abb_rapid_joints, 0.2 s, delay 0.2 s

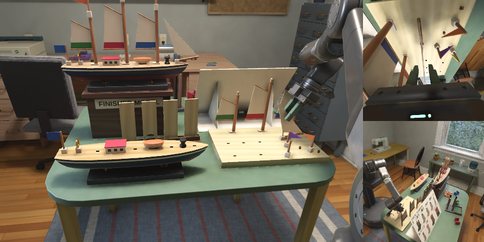R joints 26 72 34 27 87 65, 669 -258 130, 4 50 -87, -100 9 1, 26. Torso joints 511. Base. Camera -97 303 524, 88 -18 -44, -19 -98 2
MoveAbsJ [26.2,72.1,34.4,27.4,86.5,64.6], vmax, fine, tool0;
g_MoveTo 25.9;
Set_torso [510.9];
Set_base [0.0,0.0,0.0];

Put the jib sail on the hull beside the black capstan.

MoveAbsJ [26.3,77.2,34.0,27.6,82.3,62.4], vmax, fine, tool0;
Set_base [0.0,0.1,0.0];
